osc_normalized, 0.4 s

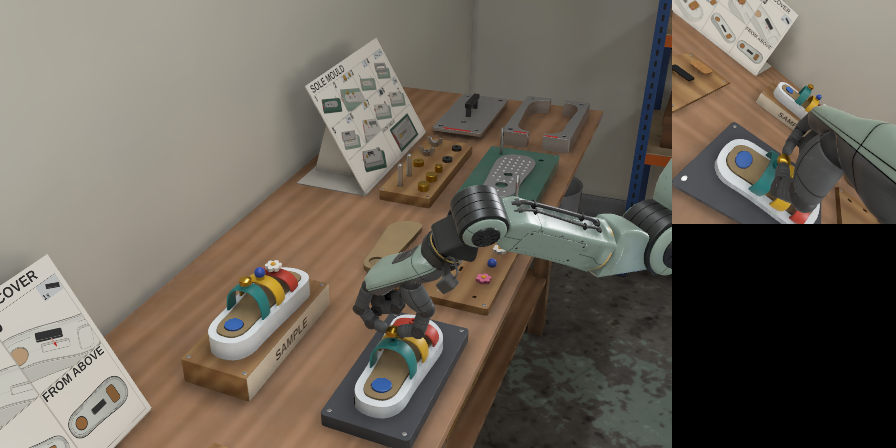R 463 495 116, 0 0 -100, 97 23 0, 7, tips 22 37 128, 24 72 130, 8 54 76, -14 51 68. Base. Camera -124 1301 879, 57 -66 -49, -77 -64 -4

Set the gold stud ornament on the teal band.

[0.003, 0.000, -0.065, 0.000, 0.000, 0.000, 1.00, 0.000, 0.000, 0.000, 0.000, 0.000, 0.000, 0.000, 0.000, 0.000, 0.000, 0.000, 0.000, 0.000, 0.000, 0.000]
